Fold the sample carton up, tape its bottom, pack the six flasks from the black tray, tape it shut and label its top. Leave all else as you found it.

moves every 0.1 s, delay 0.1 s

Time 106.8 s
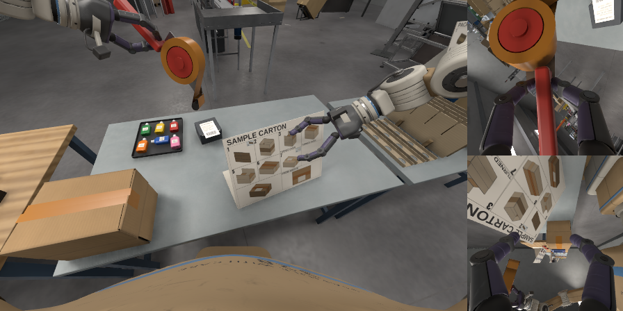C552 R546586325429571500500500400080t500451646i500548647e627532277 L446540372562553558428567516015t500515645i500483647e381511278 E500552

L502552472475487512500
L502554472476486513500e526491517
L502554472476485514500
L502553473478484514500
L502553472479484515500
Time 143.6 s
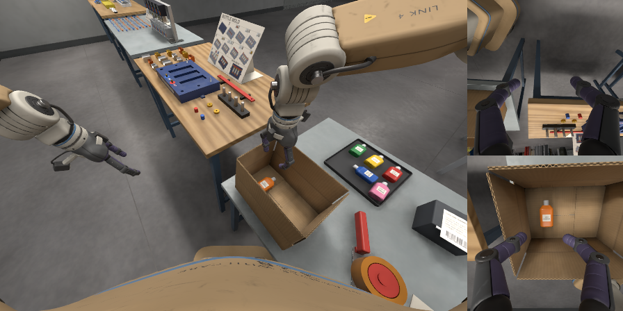C552 R531592323504600505544503410057t500463646i500536646e575502295 L417602320519595524429497570080t500548646i500452647e366531266 E500552

R513486514500532506500
R514491513500532506500
R514493513501532506500e513501499
R515494512501531505500e511499497
R515495511500531505500e512502498
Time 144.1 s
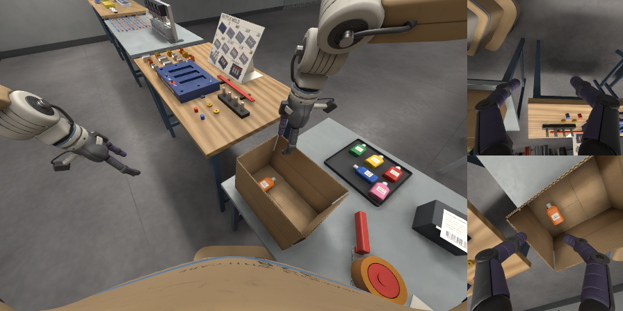C552 R537586330497600505492505400057t500463646i500536646e582503294 L417602320519595524429497570080t500548646i500452647e366531266 E500552

R516496511500532506500e514506500
R518497511499532506500
R519498510499531505500
R519499509499531505500
R519500508499531505500
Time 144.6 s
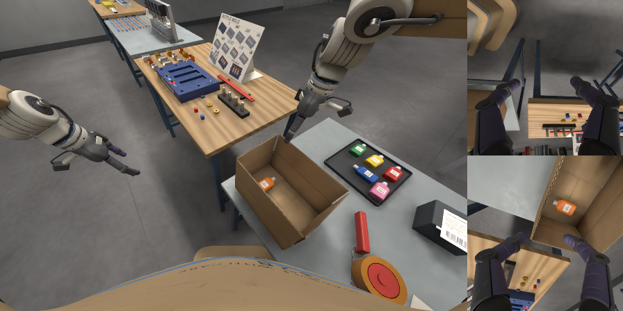C552 R546585338490599508432499426057t500463646i500536646e592506293 L417602320519595524429497570080t500548646i500452647e366531266 E500552

R520501507498532505500e513503497
R522502507498532505500e512502496
R523503506498532505500e514506497
R524504505497532505500e515510498
R524505504497531505500e514510498
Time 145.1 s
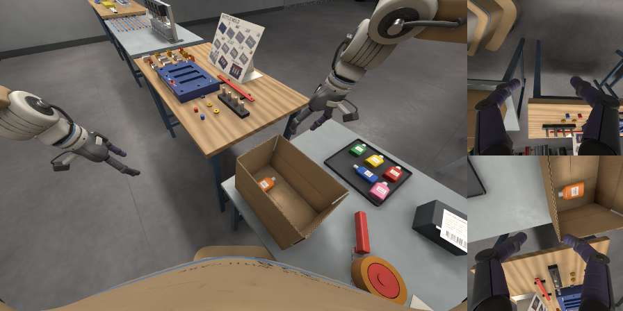C552 R558586342487598511403489478057t500463646i500536646e601509291 L417602320519595524429497570080t500548646i500452647e366531266 E500552

R524506503497531505500
R525507503497531505500
R527508502496532505500
R528509501496531504500
R529510500496532504500
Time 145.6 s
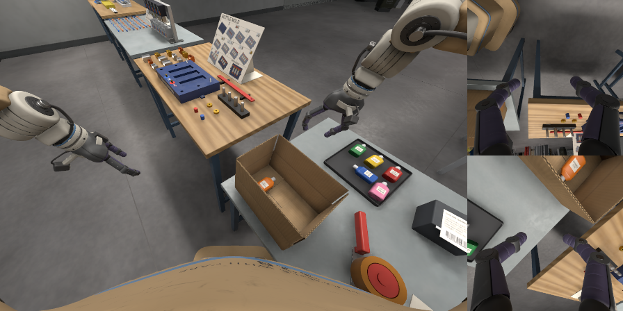C552 R569590344484598513407481530057t500463646i500536646e608514289 L417602320519595524429497570080t500548646i500452647e366531266 E500552

R530511499496532504500e511508495
R530511498496531504500e510504494
R531512498496531503500e510506494
R532513497495532503500
R534514496495532503500
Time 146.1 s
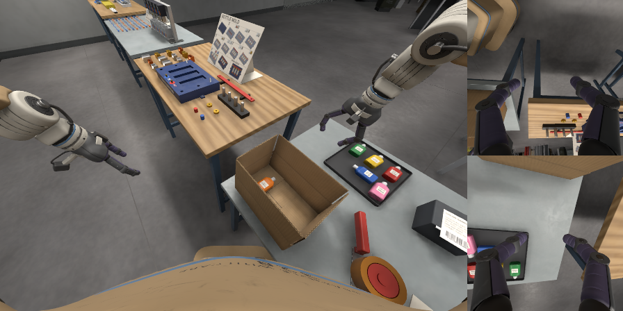C552 R585597345485598514441480579057t500463646i500536646e615518285 L416602320519595524429497570080t500548646i500452647e366531266 E500552

R535513496496531502500
R536515494496531502500
R537515494495532502500
R537515493495532502500
R537516492496532501500
